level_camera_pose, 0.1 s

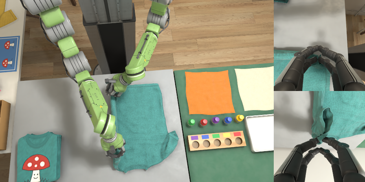R -90 1037 50, 11 93 -35, 97 -3 22, 0, tips 18 -3 147, 18 13 147, -18 4 148, -18 -6 148. L -137 1098 370, -53 85 -7, -13 0 99, 0, tips 18 2 147, 18 -7 149, -18 -12 146, -18 3 146. Base. Camera 1179, 0 95 32, 100 0 0
R477759263511593465597497522000t500500500i500500500m500500500r500500500 L466775342447585493487500599000t500500500i500500500m500500500r500500500 B500500500

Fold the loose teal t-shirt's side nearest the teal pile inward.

R483760263512593465598496521000t500516491i500476489m500475486r500525486 L469775343446584493487500599000t500468477i500547461m500544469r500460467
